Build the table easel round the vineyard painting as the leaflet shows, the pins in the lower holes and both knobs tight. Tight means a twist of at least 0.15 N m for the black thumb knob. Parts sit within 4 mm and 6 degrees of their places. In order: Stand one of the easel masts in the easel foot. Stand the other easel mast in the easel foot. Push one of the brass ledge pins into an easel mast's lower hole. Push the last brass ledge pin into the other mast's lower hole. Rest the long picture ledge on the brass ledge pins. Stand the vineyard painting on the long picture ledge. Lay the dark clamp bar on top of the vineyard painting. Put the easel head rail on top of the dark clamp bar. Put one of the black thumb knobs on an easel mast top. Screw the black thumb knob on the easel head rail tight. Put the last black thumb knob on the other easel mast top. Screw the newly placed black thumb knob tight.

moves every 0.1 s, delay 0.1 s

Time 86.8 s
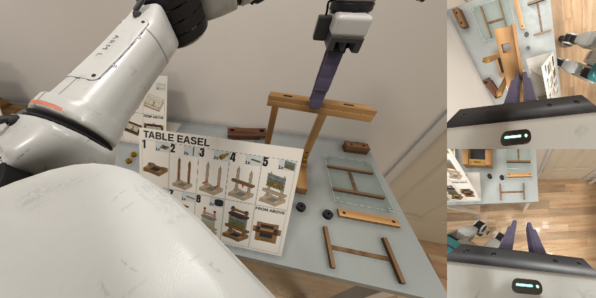C544 R591561237512594532593500463028e609530151 L551555346500600499469499405009e480509333 E546543

L500498498 B517500521
B506500508
R499499497 L500498497
L500499498501500500500
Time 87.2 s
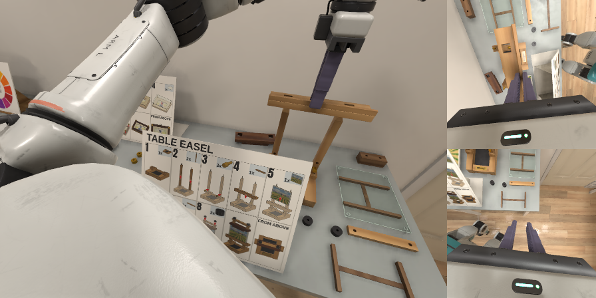C543 R591561237513594532593500463028e611530155 L552554345500600499469499405009e481509335 E546543

hold
hold
hold
hold
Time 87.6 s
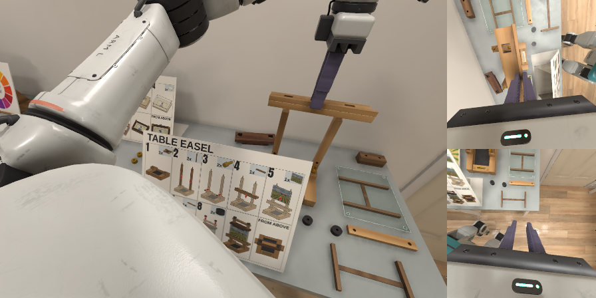C543 R591561237513594532593500463028e611530154 L552555345500600500469500405009e481508335 E546543

L503499500
L506499501
hold
hold
hold
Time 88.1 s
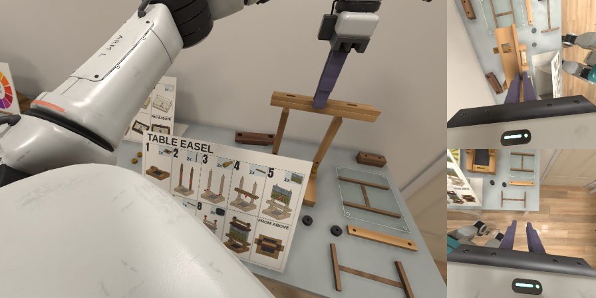C543 R591561237513594532593500463028e611530154 L553554346500600500469500405009e482508334 E546543

hold
hold
L502501506
L504503513500500499500
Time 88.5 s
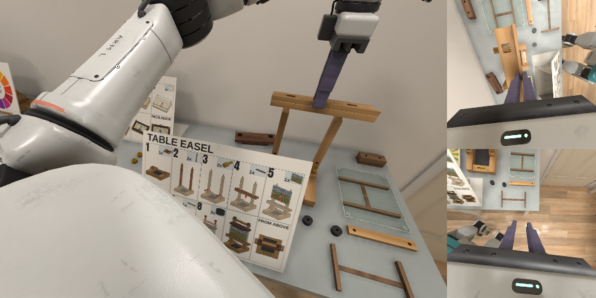C543 R591561237513594532593500463028e611530154 L553554346500600500469500405009e483509334 E546543

L507506520501500499500
L508509525
L506514520501500499500
L504519512
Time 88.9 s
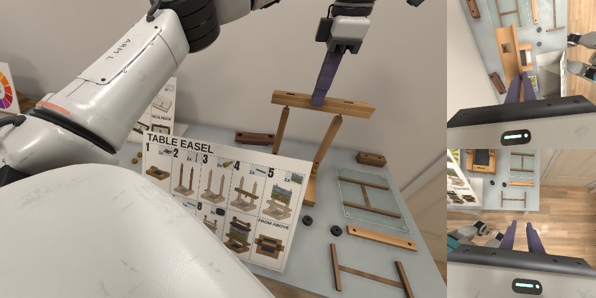C543 R591561237513594532593500463028e611530154 L556559355501600500469500405009e487511333 E546543

L501519506
L500517501
L500516499
L500516500
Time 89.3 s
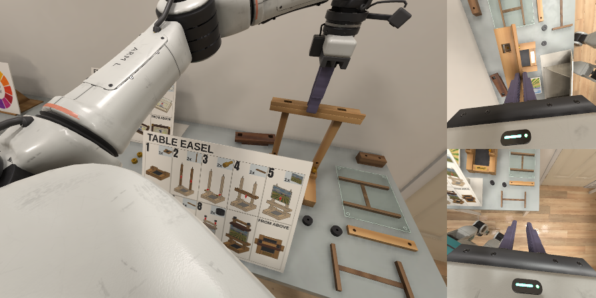C543 R591561237513594532593500463028e611530154 L556566357501600501469501405009e485515335 E546543

L500522500
L500528500
L500532500
L500534500
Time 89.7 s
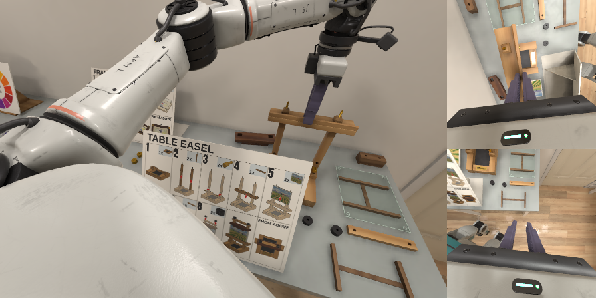C543 R591561237513594532593500463028e611530154 L556577357501600501469501405009e484520337 E546543

L500536500
L500536500
L500535500
L500535500
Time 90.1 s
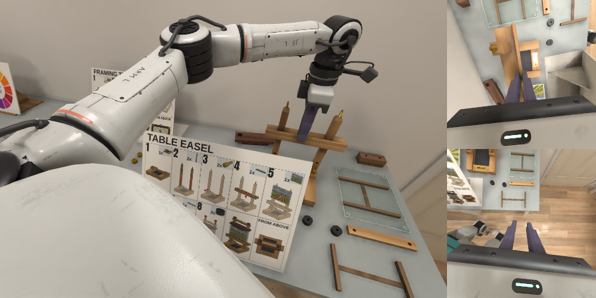C543 R591561237513594532593500463028e611530154 L556593357501600501469501405009e483528339 E546543

L500535500
L500534500
L500528500
L500521500
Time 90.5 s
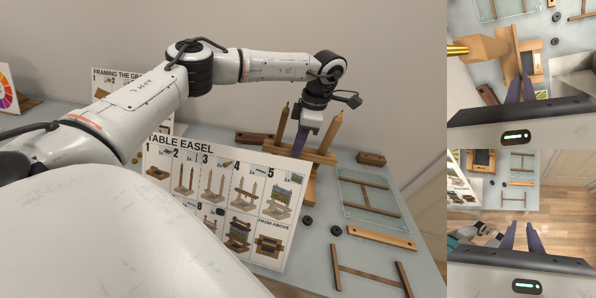C543 R591561237513594532593500463028e611530154 L556609357501600501469501405009e483535340 E546543

L500513500
L500507500
L500503500
hold
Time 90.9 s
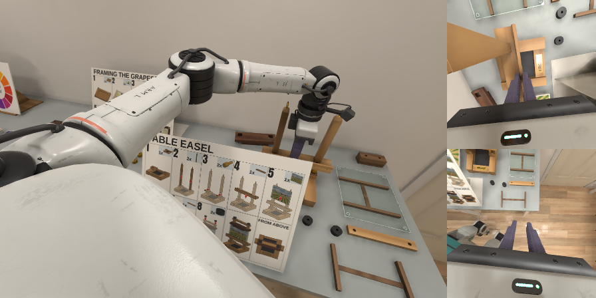C543 R591561237513594532593500463028e611530154 L556613357501600501469501405009e483537340 E546543

hold
L500500500500500500514
hold
hold
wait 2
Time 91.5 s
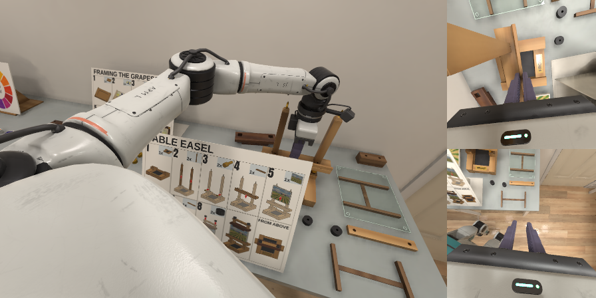C543 R591561237513594532593500463028e611530154 L556613357501600501469501405017e483537340 E546543

hold
hold
hold
L500491500
L500481500
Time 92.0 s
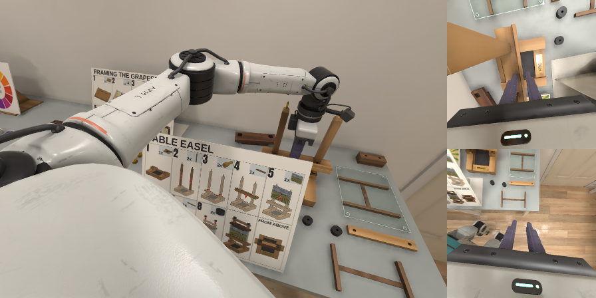C543 R591561237513594532593500463028e611530154 L556611357501600501469501405023e483536340 E546543

L500469500
L500461500e499477498
L500457500e500475497
L500456500e501479496
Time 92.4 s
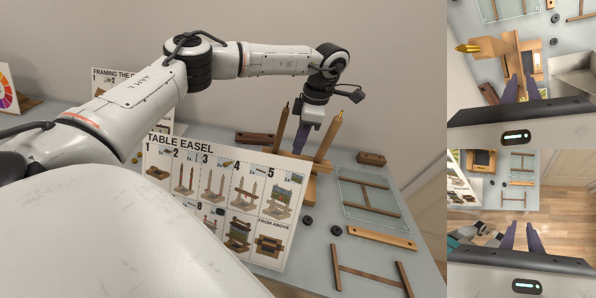C543 R591561237513594532593500463028e611530154 L556596357501600501469501405023e482527339 E546543

L501456499e502481495
L500457500e504483495
L499458500e503482494
L498460500499499500503
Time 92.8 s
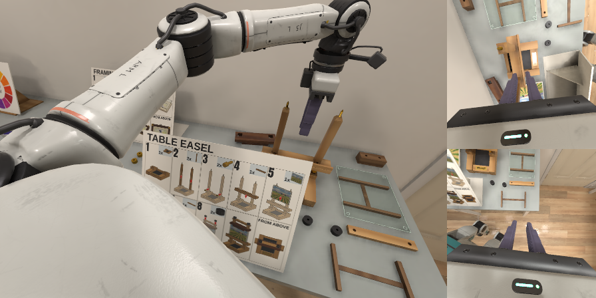C543 R591561237513594532593500463028e611530154 L556577357501600501469501405023e483519337 E546543

L495466500498496499500
L491473500496494497508
L485480502494490496500
L481486502492488495505
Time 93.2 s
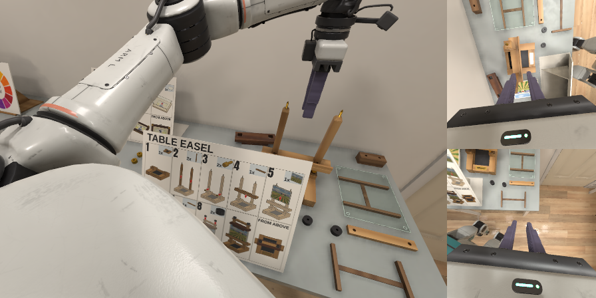C543 R591561237513594532593500463028e611530154 L551564357507600494480496402035e479515338 E546543

L479489501491487495500
L479491501491486494505
L479492501491485494500
L478494502490486495506
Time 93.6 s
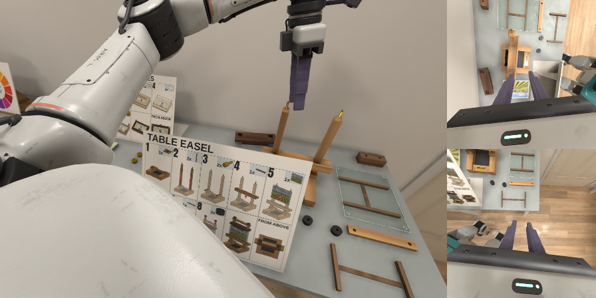C543 R591561237513594532593500463028e611530154 L542560357518597484501483401046e465516342 E546543

L478497503490486495500
L478500503490486494505
L478503503490487494500
L477506504490487494505
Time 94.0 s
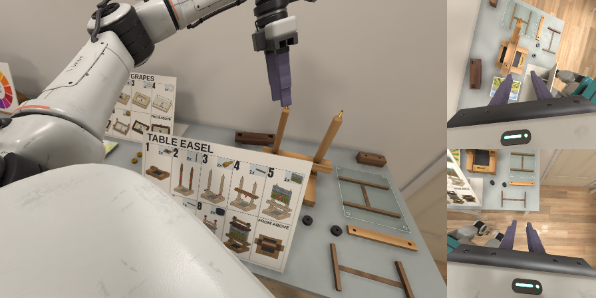C543 R591561237513594532593500463028e611530154 L534560358530592476516470406051e450521344 E546543

L477509504489486495500
L476511505489487495505
L476514505489487494500
L476517506489487494504
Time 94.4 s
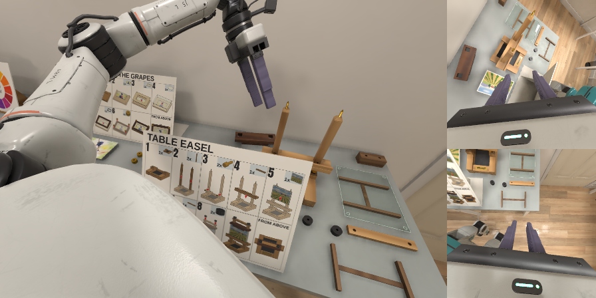C543 R591561237513594532593500463028e611530154 L523565360543585469531454417061e433528342 E546543

L476520506489487494500
L476523507489487494500
L476526507489488494500
L477528508488488494504
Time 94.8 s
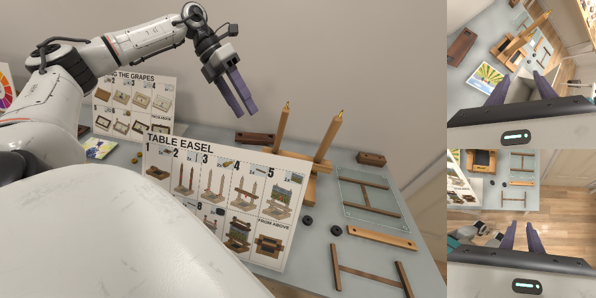C543 R591561237513594532593500463028e611530154 L511576363559573465542436436069e418535337 E546543

L478531508489488494500
L478534509489487494500
L478537509489487494500
L478539510489487494500
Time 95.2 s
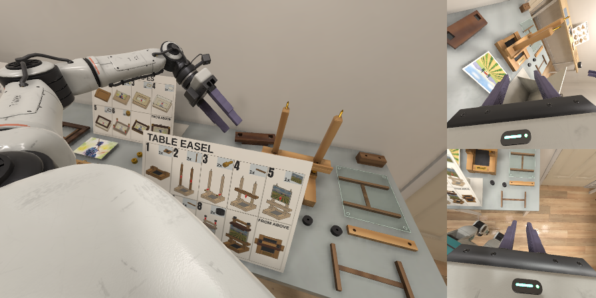C543 R591561237513594532593500463028e611530154 L502591367572561467545422456069e409539331 E546543

L478542511489488494500
L479543511489488494500
L479543511490487494500
L480541510490487494500
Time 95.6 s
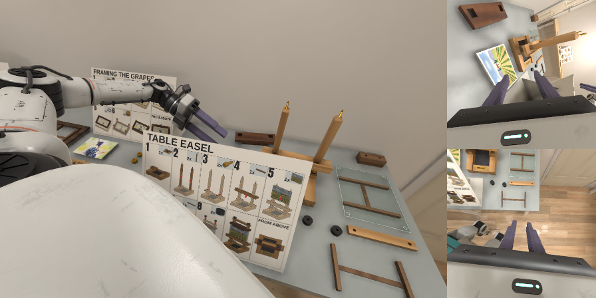C543 R591561237513594532593500463028e611530154 L493608371582549471544413476069e407542330 E546543

L483534508492490495500
L488524506495493497500
L495512504497496499500
hold
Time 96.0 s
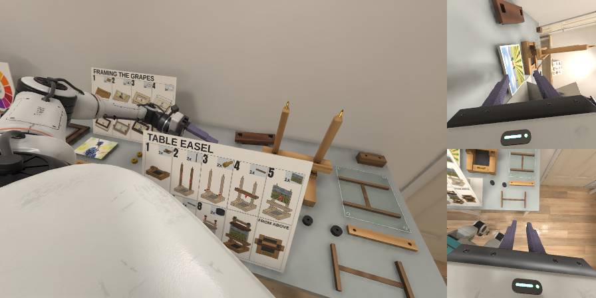C543 R591561237513594532593500463028e611530154 L488619374588542477541409489069e410547331 E546543

L500500500
hold
L501500500
L504504499e504499503
L507509497
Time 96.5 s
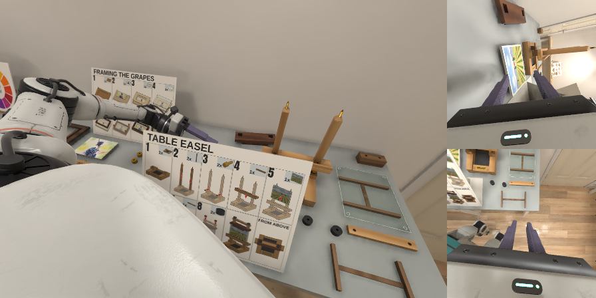C543 R591561237513594532593500463028e611530154 L489620374588542477541409489069e411547332 E546543

L510515496500501500500
L512520494
L513518495
L510512497
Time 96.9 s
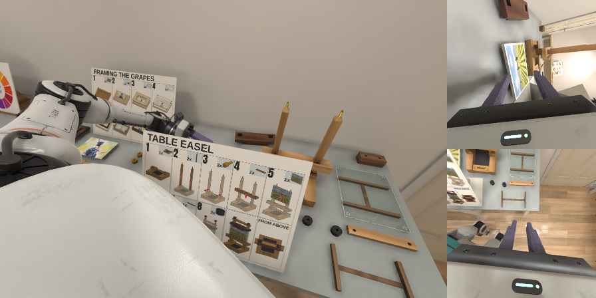C543 R591561237513594532593500463028e611530154 L494627372587542476541409489069e415550334 E546543

L508507497
L508504497
L507502498
L504501499
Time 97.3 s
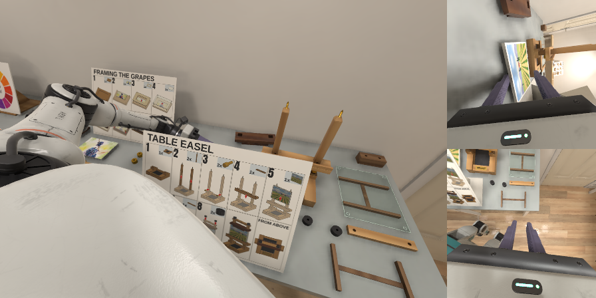C543 R591561237513594532593500463028e611530154 L497629371587543476541410489069e416551335 E546543

hold
hold
L503500499500500499460
L503500499500500499460
L502501499500501500460
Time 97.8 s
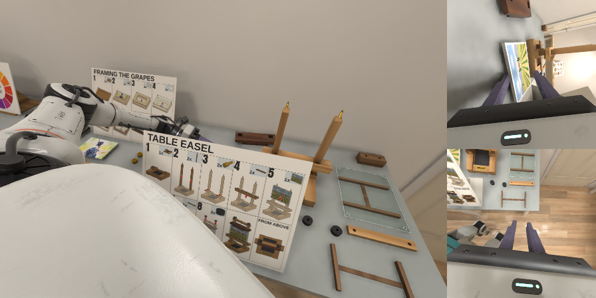C543 R591561237513594532593500463028e611530154 L497629371587543476541410488059e416551334 E546543

L500500500500500500460
L499499500500500500463
hold
hold
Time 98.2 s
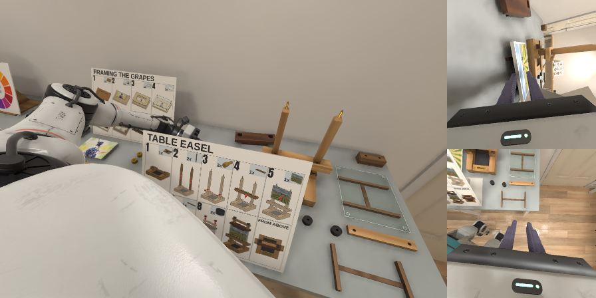C543 R591561237513594532593500463028e611530154 L497629371587543476541410488023e416551335 E546543

hold
hold
hold
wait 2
L502493500
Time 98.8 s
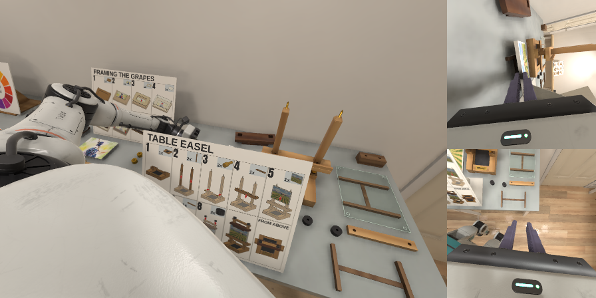C543 R591561237513594532593500463028e611530154 L497629370587543476541410488010e416551335 E546543

L504485499
L504474499
L503466498500501499500
L504466496502506500500
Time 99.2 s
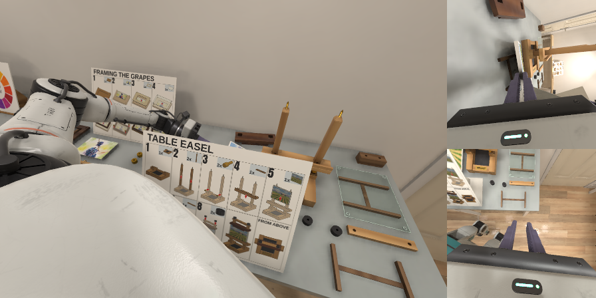C543 R591561237513594532593500463028e611530154 L499617370586543475541410487009e412546333 E546543

L506471492505510501500
L508475490506513502500
L509478488507516503500
L509479488508517503500
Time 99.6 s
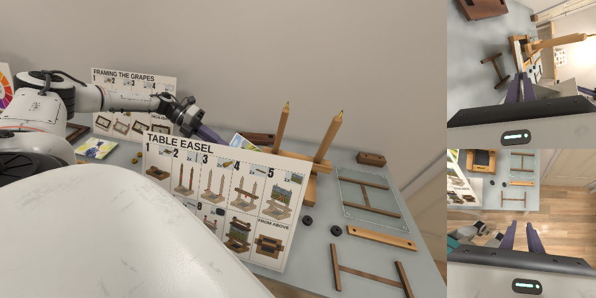C543 R591561237513594532593500463028e611530154 L503607365577551462541414469009e412543333 E546543

L509480488508516502500
L510480487508516502500
L511482487508516502500
L511486488508515502500e514492509
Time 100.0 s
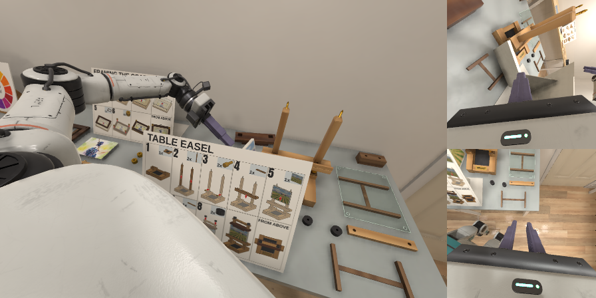C543 R591561237513594532593500463028e611530154 L506599361566558453535420452000e416542336 E546543

L506492493505509501500
hold
hold
L493507504497497499518
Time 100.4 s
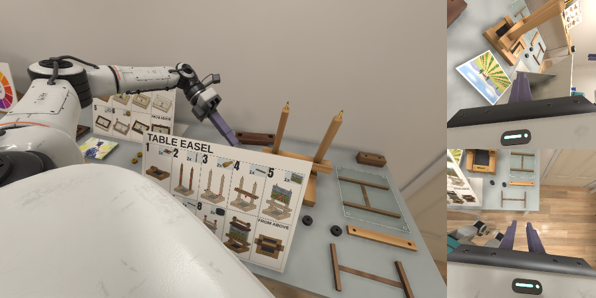C543 R591561237513594532593500463028e611530154 L508597359562561450532423445000e418540337 E546543

L486515508494495499540
L477524513491492498540
L472530517489489497540
L469533518488488497540
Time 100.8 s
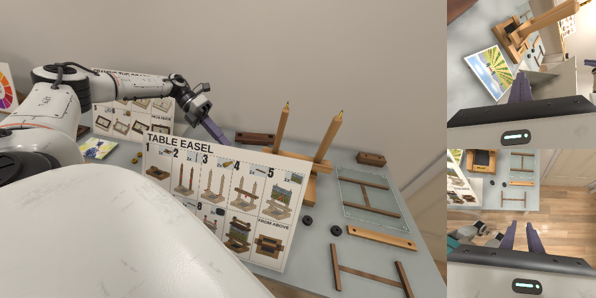C543 R591561237513594532593500463028e611530154 L499607364569552451535416459021e418544336 E546543

L471532518488488498540
L476526515490491498530
L483519511493494498500
L491510505497496499500
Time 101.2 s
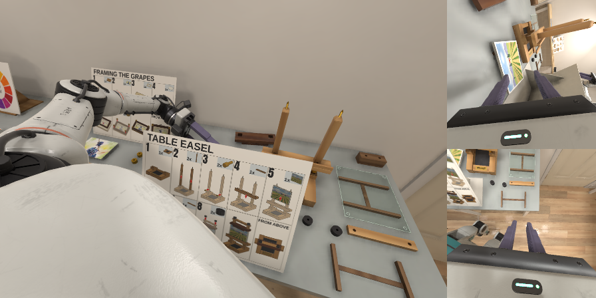C543 R591561237513594532593500463028e611530154 L487619370578542454536409479070e423552338 E546543

hold
hold
hold
L504506499500500501500
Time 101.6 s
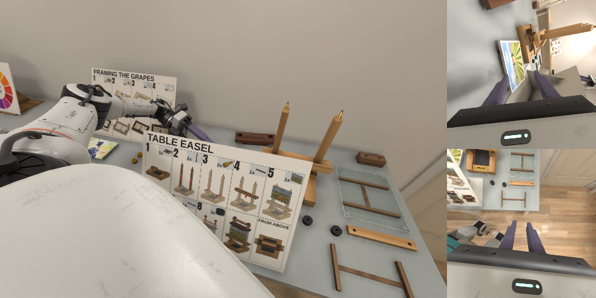C543 R591561237513594532593500463028e611530154 L487619371579542455536409479070e422552337 E546543

L507512496
L511518494
L513520493500501501500
L512517493
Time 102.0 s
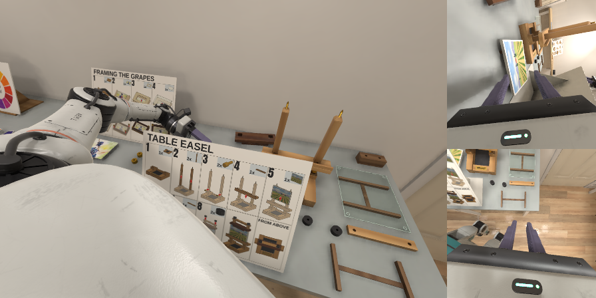C543 R591561237513594532593500463028e611530154 L492626368578543454537410479070e425555338 E546543

L510511494
L509506495
L508502495
L506501497
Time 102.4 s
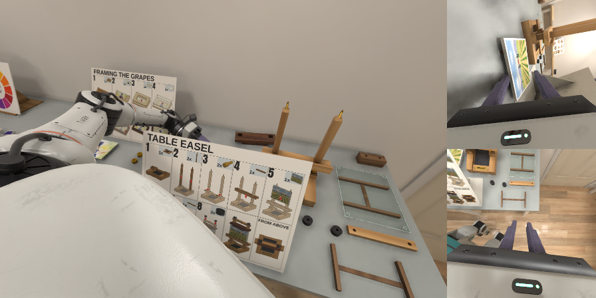C543 R591561237513594532593500463028e611530154 L496629366578543454537410478070e426556338 E546543

L505501497
L503501498
hold
hold
